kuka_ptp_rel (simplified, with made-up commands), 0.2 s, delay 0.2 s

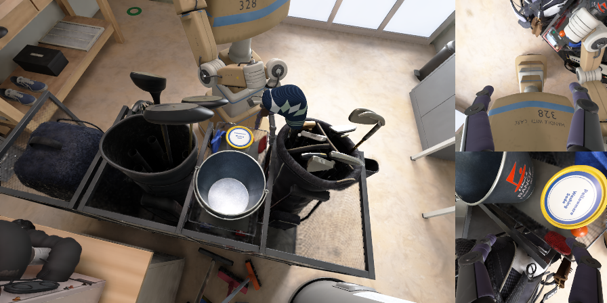R joints 35 5 -22 94 -40 -111 -106, 508 -248 928, 44 -37 -82, -81 24 -53, 121, tips 0 -69 146, 0 69 146. L joints 168 -14 -128 77 -21 84 -57, 284 -10 1276, 0 0 -100, 0 -100 0, 126, tips 0 75 146, 0 -74 147. Torso joints 529. Camera 771 -607 1612, -36 26 -90, 54 84 3

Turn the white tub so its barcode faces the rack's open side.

R: PTP_REL {A1 2.12, A2 -1.01, A3 -1.75, A4 -7.16, A5 1.75, A6 -0.14, A7 1.91}
R: GRIP(121.5)
L: PTP_REL {A1 0.04, A2 0.03, A3 0.05, A4 0.05, A5 -0.02, A6 -0.02, A7 0.02}
